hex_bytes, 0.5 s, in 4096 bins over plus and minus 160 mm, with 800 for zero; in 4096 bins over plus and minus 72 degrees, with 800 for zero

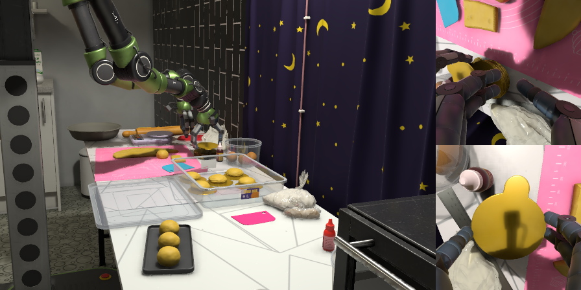R -37 422 1844, 1 100 0, -93 0 -36, 89, tips 0 -54 145, 12 52 147, -12 52 147. L -125 394 1937, 18 89 -42, -35 46 82, 20, tips 0 19 145, 12 -18 146, -12 -18 146. Base. Camera 1232, 0 22 97, 100 -1 0

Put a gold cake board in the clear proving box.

B6A81050C7F67FC8A36938008008008008008008008008007E17EC8097F2801807D79800800800800800800800800800800800800
